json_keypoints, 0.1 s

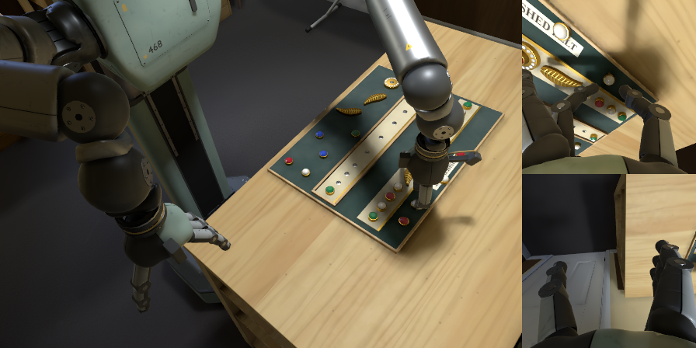R 510 -328 263, 0 0 -100, 0 100 0, 126, tips 0 -75 145, 23 74 147, 0 74 147, -23 74 147. L 668 150 60, 0 0 -100, 59 -81 0, 30, tips 0 25 145, 23 -102 129, 0 -23 147, -23 -102 129. Base. Camera 849 -377 822, -51 36 -78, 71 69 -15
{"right": {"points": [510.7, -327.9, 382.8, 510.4, -400.8, 262.7, 510.4, -254.7, 262.9], "thumb": [0.0, -75.3, 145.1], "index": [23.0, 73.6, 146.7], "middle": [0.0, 73.6, 146.7], "ring": [-23.0, 73.6, 146.7]}, "left": {"points": [667.6, 149.3, 179.8, 682.3, 129.7, 59.7, 652.8, 169.9, 59.9], "thumb": [0.0, 24.5, 145.1], "index": [23.0, -102.1, 129.2], "middle": [0.0, -23.1, 146.8], "ring": [-23.0, -102.1, 129.2]}, "base": [0.0, 0.0, 0.000]}

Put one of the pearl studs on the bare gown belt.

{"right": {"points": [510.8, -327.8, 382.7, 510.5, -400.7, 262.6, 510.5, -254.6, 262.8]}, "left": {"points": [668.1, 150.0, 167.0, 682.5, 130.4, 46.9, 653.4, 170.9, 47.1], "thumb": [0.0, 24.0, 145.0], "index": [23.0, -102.4, 128.9], "middle": [0.0, -23.4, 146.8], "ring": [-23.0, -102.4, 128.9]}}
